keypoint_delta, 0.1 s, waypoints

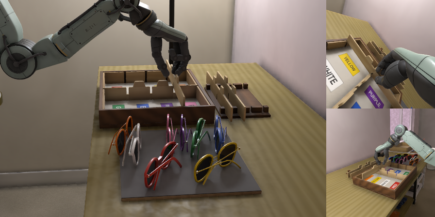R 26 360 1305, 11 99 -6, 89 -7 45, 14, tips 19 40 148, 31 73 150, 8 73 150, -14 49 80. Base. Camera 467, 0 35 94, 100 0 0

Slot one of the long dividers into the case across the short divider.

R499530498495500499503499503t500500500i500501500r500500500 B501500500
